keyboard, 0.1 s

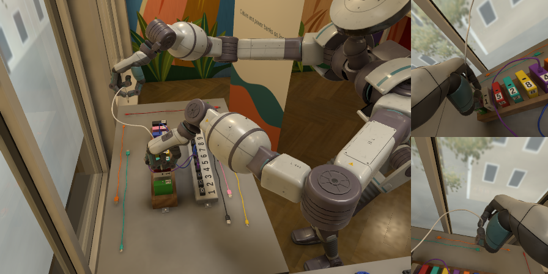R -284 585 986, -6 93 -37, -100 -6 1, 0, tips 23 46 134, 28 67 137, 9 56 78. L -150 751 785, -10 99 -7, 95 12 27, 0, tips 22 -47 133, 27 -67 137, 9 -56 79. Base. Camera 880, 0 61 79, 100 0 0

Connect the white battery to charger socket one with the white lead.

L> f3 w1
